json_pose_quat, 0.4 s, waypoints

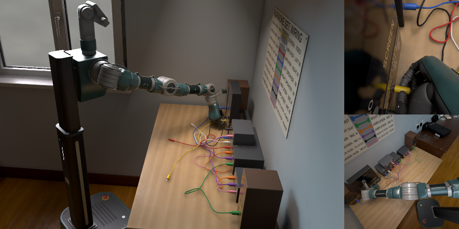R 738 -330 811, 63 -20 -75, -72 -51 -47, 0, tips 15 36 106, 19 56 108, 6 45 63, -10 43 55, -22 42 51. Base. Camera -664 -1443 1767, 59 67 -46, 76 -65 2
{"arm": {"position": [0.738, -0.330, 0.811], "rotation": [0.082, -0.800, 0.486, -0.343], "gripper": 0.000, "thumb": [0.015, 0.036, 0.106], "index": [0.019, 0.056, 0.108], "middle": [0.006, 0.045, 0.063], "ring": [-0.010, 0.043, 0.055], "little": [-0.022, 0.042, 0.051]}, "base": [0.000, 0.000, 0.000]}

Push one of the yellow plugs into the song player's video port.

{"arm": {"position": [0.734, -0.330, 0.813], "rotation": [0.081, -0.799, 0.485, -0.348], "thumb": [0.020, 0.058, 0.092], "index": [0.024, 0.035, 0.093], "ring": [-0.011, 0.043, 0.056]}, "base": [0.001, 0.000, -0.001]}
